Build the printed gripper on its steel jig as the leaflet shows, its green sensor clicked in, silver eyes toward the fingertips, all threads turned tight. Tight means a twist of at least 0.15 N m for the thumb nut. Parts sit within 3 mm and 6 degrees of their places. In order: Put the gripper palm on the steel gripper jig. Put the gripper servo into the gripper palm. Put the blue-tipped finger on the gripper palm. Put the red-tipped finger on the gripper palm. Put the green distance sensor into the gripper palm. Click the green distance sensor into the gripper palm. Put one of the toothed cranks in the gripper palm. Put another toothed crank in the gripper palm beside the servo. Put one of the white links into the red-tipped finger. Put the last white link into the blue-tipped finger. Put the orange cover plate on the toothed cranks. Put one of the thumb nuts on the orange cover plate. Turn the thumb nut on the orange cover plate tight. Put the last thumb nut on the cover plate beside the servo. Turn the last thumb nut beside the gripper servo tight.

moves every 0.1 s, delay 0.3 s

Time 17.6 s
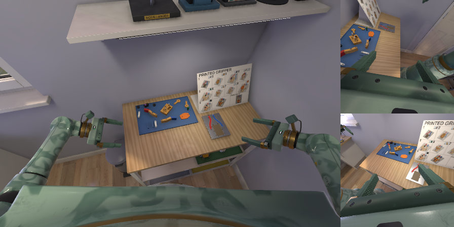C555 R589639325436553556565499576110e608600225 L446650326587548510515492402110e404604251

hold
B501498495
B504492483
R501500500 B507484467
B509476452
B511470441
B512466433
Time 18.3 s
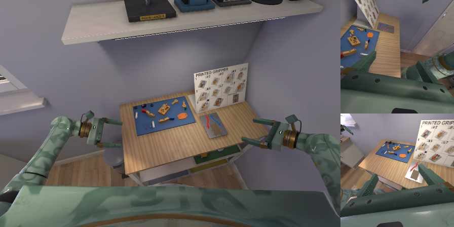C555 R589638326436553556565499576110e609600226 L446650326587548510515492401110e404604250

B513465430
B513466432
B511470439
B509475450
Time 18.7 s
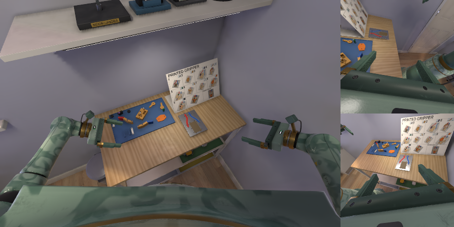C555 R588639325436553556565499576110e608600224 L446650326587548510515492402110e404604251

B507482464
B505490480
hold
hold
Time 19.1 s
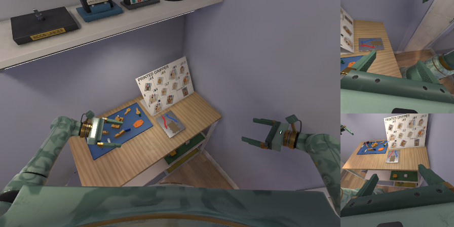C555 R588639325436553556565499576110e607600224 L446650326587548509515492402110e403604251

hold
hold
hold
hold
